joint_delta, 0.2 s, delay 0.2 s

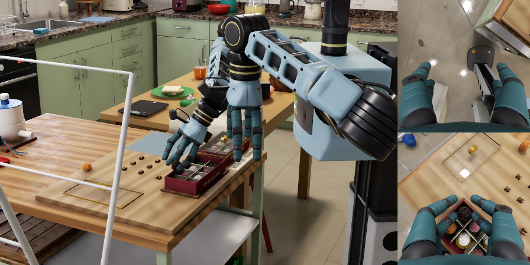R joints 107 55 -125 138 -137 59 -7, 439 -140 104, 56 15 -82, 26 -97 0, 22, tips 18 -18 131, 19 20 131, -19 21 131, -19 -18 131. L joints 149 79 -113 131 -58 108 -34, 302 279 313, 0 0 -100, 0 -100 0, 112, tips 19 66 131, 19 -66 131, -19 -66 131, -19 66 131. Torso joints 733. Base. Camera 447 1339 708, -5 -94 -33, -100 5 0

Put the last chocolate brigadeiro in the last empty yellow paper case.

R501499501501507500493501t500500500i500500500m500490497r500510497 L500500500501500500500500
